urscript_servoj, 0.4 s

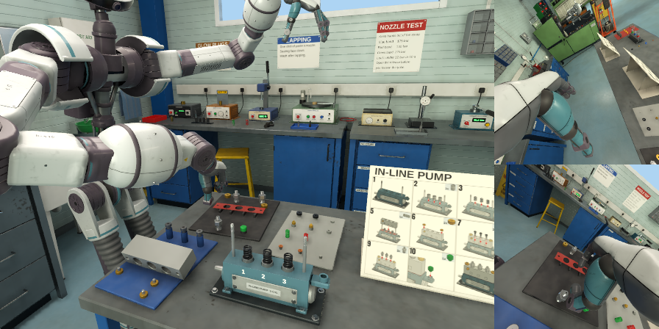R joints 77 52 -94 124 87 -38 -30, 430 -17 126, -1 14 -99, -4 99 15, 28, tips 24 25 133, 24 93 139, 8 54 93. L joints 107 61 -58 106 71 -106 51, 636 370 637, -1 0 -100, -96 -27 1, 119, tips 21 14 152, 30 -130 154, 6 -130 154. Torso joints 556. Base. Camera 873 -817 540, -36 88 -32, 93 37 -3
servoj([1.3459, 0.9147, -1.6441, 2.1619, 1.5230, -0.6609, -0.5202]) # right
rq_move(195) # right
set_thumb([0.024, 0.025, 0.133]) # right
set_index([0.024, 0.093, 0.139]) # right
set_middle([0.008, 0.054, 0.093]) # right
servoj([1.8646, 1.0621, -1.0142, 1.8506, 1.2422, -1.8483, 0.8974]) # left
rq_move(0) # left
set_thumb([0.021, 0.014, 0.152]) # left
set_index([0.030, -0.130, 0.154]) # left
set_middle([0.006, -0.130, 0.154]) # left
set_torso([0.556])
set_base([0.000, 0.000, 0.0000])

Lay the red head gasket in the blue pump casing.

servoj([1.3777, 0.6434, -1.6836, 2.0292, 1.3476, -0.7439, -0.2950]) # right
rq_move(196) # right
set_index([0.024, 0.092, 0.137]) # right
servoj([1.8605, 1.0627, -1.0157, 1.8503, 1.2422, -1.8450, 0.8980]) # left
set_torso([0.557])
set_base([0.000, 0.000, 0.0003])
